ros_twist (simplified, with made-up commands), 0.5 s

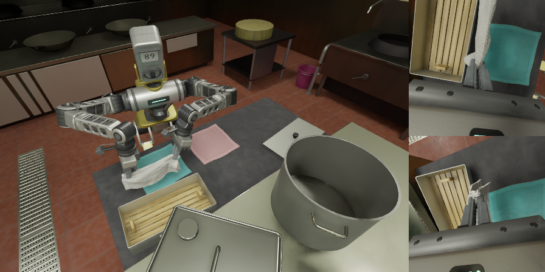R 499 -226 220, 5 -20 -98, -99 -10 -3, 5. L 480 -28 221, 7 -38 -92, -99 -10 -3, 4. Base. Camera 1072 -129 892, -67 27 -69, 39 92 -1

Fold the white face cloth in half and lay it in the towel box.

right_twist: {linear: {x: 0.099, y: 0.015, z: -0.053}, angular: {x: 0.02, y: -0.15, z: 0.02}}
right_gripper: {position: 0.000}
left_twist: {linear: {x: 0.097, y: 0.008, z: -0.055}, angular: {x: 0.00, y: -0.14, z: 0.02}}
left_gripper: {position: 0.000}
cmd_vel: {linear: {x: 0.000, y: 0.000}, angular: {z: 0.000}}
